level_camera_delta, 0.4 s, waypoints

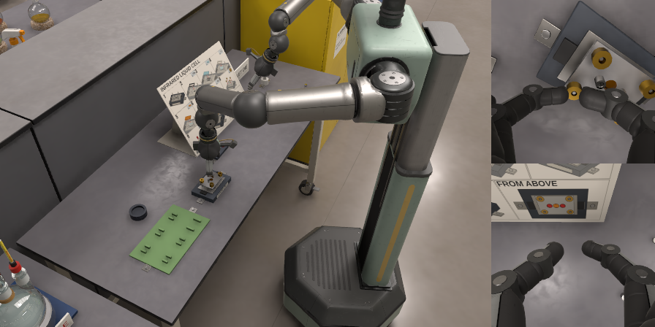R 33 1003 1586, -41 89 19, 42 0 91, 17, tips 0 -18 145, 23 103 129, 0 16 146, -23 102 130. L -121 1095 1162, 1 100 0, 2 0 -100, 8, tips 0 15 129, 23 -85 142, 0 -12 130, -23 -85 142. Base. Camera 1146, 0 67 74, 100 0 0

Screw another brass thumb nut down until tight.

R500500500500500500501t500500500i500500500m500500500r500500500 L498500500501533500492t500486492i500504502m500520488r500503501 B500500500
